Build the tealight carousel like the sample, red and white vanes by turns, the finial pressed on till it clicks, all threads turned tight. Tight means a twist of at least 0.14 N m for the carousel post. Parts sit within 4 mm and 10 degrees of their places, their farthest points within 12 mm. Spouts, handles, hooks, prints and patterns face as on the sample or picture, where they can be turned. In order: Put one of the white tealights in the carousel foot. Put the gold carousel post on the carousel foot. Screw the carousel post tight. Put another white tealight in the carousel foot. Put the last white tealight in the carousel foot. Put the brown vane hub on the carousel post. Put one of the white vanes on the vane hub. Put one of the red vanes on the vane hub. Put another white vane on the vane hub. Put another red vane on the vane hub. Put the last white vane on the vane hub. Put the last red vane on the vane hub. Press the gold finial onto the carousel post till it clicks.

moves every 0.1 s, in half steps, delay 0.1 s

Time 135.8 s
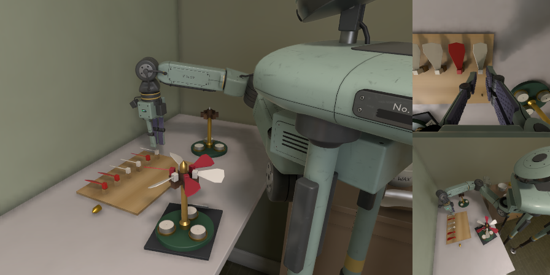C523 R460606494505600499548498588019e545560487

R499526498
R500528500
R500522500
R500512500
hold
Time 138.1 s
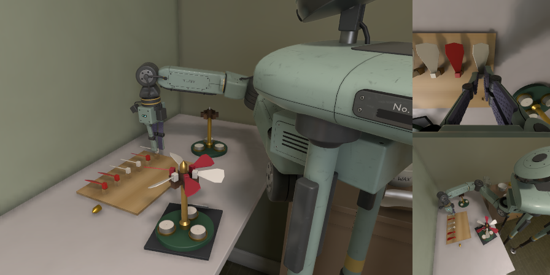C523 R460609494505600499548498588011e546561487

hold
R500494500
R500488500
R500484500
R500484500
R500488500
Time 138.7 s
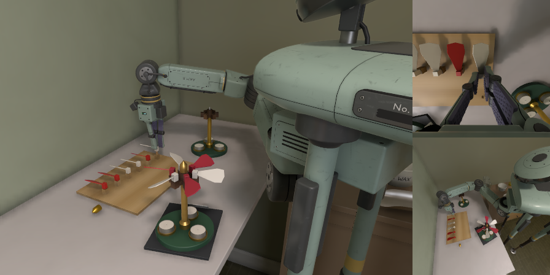C523 R460607494505600499548498588011e545560487

hold
hold
hold
R500492500500500500495
R503482501500502500495
R512458507500504500495
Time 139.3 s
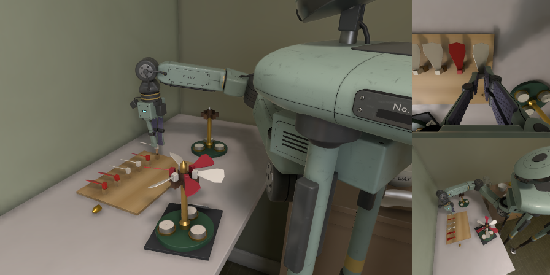C523 R460605494505600499548498588011e545559486

R526438519500510500500
R552424535500522500500
R574422549498532501500
R588426560497538499500
R594434564499538498500
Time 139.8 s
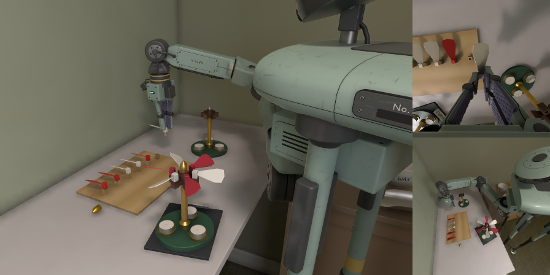C523 R472588502504600498563499578010e555551483

R597438565499538498500
R597444565499538498500
R593456562499534498500
R584470556499528498500
R558492539501516497500
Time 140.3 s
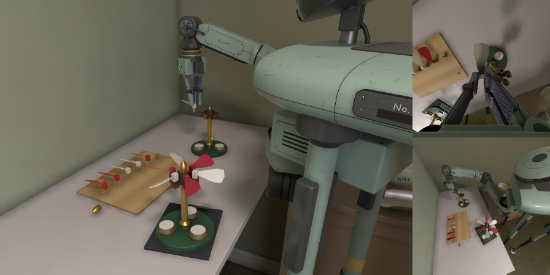C523 R497574518504600495584499554010e568545479

R533510522501506497500
hold
R504506503
hold
hold
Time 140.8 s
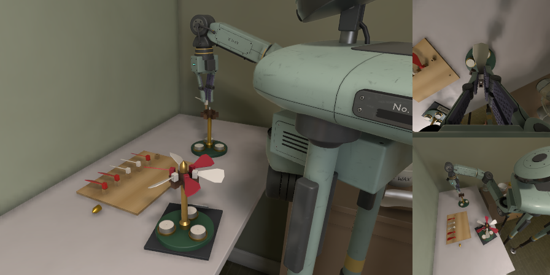C523 R503574523505600495587498549010e570546479

hold
R498504501503500501500
R498508501
R500510500503502501500
R500510500
R500510500
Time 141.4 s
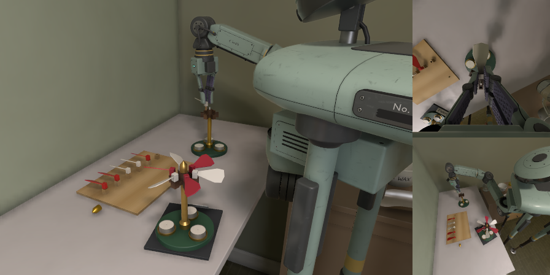C523 R503576523504600497587498549010e572547479

R500510500
R500510500
R500512500
R500514500
R500516500
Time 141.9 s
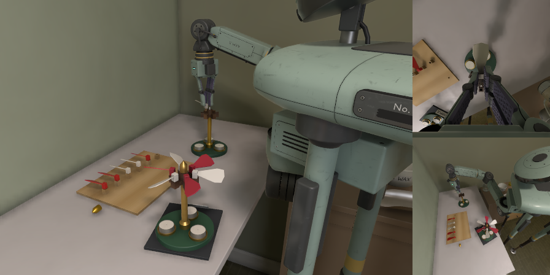C523 R503578523504600497587498549010e572547479

R500518500
R499518503
R499518503
R499518503
R499520503
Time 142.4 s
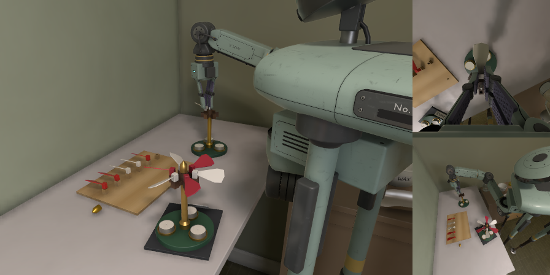C523 R503580523504600497587498549010e573548479

R499526503
R499530503
R499502503
hold
R498502501
hold
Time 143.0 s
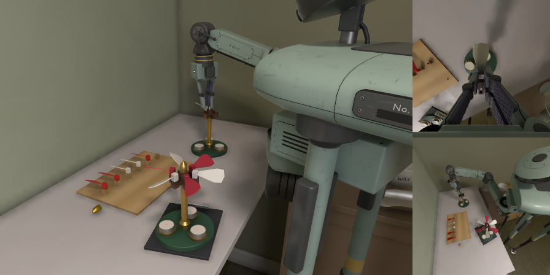C523 R503580523504600497587498549010e573548479

hold
hold
R500502500500500500510
R500502500500500500506
hold
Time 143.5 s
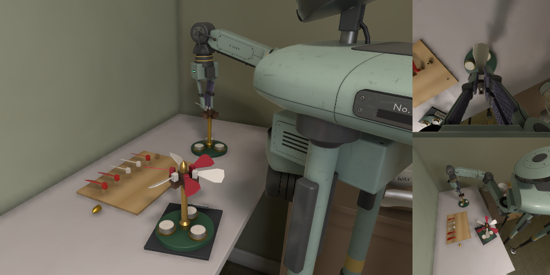C523 R503580523504600497587498549017e573548479

hold
R500496500
R500480500
R493468494500498500500
R478474482
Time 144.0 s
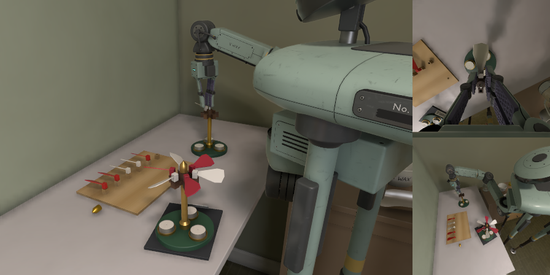C523 R503577522504600497587498549017e572547479

R457488465500492500500
R435510446500482500500
R418530433500474500500
R411542429500470500500
R407548424500468500500
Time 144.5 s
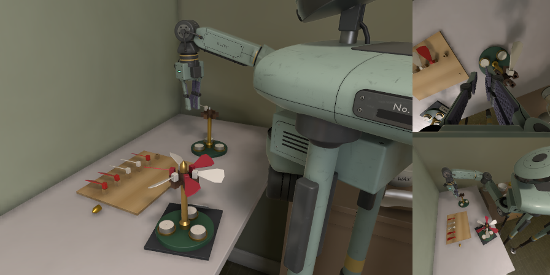C523 R485581509505600498578497563017e563547481

R408550426498468501500
R411554427498468501500
R411556429498468501500
R417558431498470501500
R428562441498474501500
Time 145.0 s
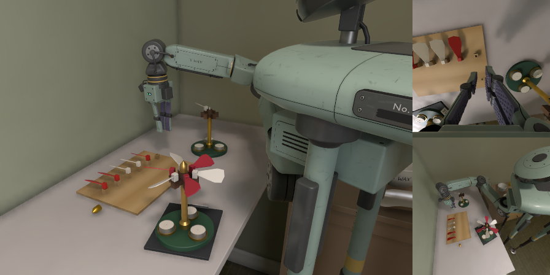C523 R462595490506600499557498582017e547552484

R442560452498480501500
R465550472500488500500
R482534486
hold
hold
